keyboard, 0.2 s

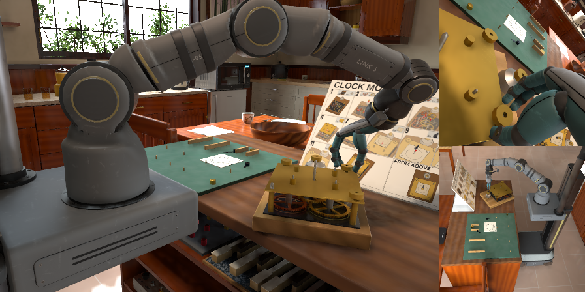R 287 222 681, -1 100 0, -51 -1 86, 31, tips 13 18 104, 20 61 106, 6 61 105. Base. Camera 323, 0 26 97, 100 -1 0

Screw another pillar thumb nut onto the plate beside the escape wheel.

> x1 index 0 -2 -1
